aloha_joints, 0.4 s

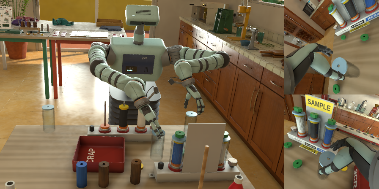R joints 100 25 -76 42 99 -48 65, 748 21 936, 1 50 -87, 100 -2 0, 70, tips 13 -2 105, 20 80 105, 6 80 105. L joints 97 64 -75 108 99 -116 139, 573 215 950, 0 0 -100, -81 -59 0, 70, tips 13 2 105, 20 -81 106, 6 -80 106. Torso joints 174. Base. Camera 1814 -223 1518, -92 14 -37, 13 99 7
[1.690, 1.116, -1.302, 1.886, 1.736, -2.016, 2.425, 0.87, 0.013, 0.002, 0.105, 0.020, -0.081, 0.106, 0.006, -0.080, 0.106, 1.749, 0.438, -1.328, 0.739, 1.721, -0.843, 1.129, 0.86, 0.013, -0.002, 0.105, 0.020, 0.080, 0.105, 0.006, 0.080, 0.105, 0.174, 0.000, 0.000, 0.000]

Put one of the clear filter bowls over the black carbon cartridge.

[1.691, 1.118, -1.303, 1.889, 1.738, -2.017, 2.427, 0.87, 0.013, 0.002, 0.105, 0.020, -0.081, 0.106, 0.006, -0.080, 0.106, 1.741, 0.428, -1.388, 0.731, 1.741, -0.786, 1.117, 0.67, 0.013, 0.006, 0.105, 0.020, 0.071, 0.105, 0.006, 0.071, 0.105, 0.174, 0.000, 0.000, 0.000]
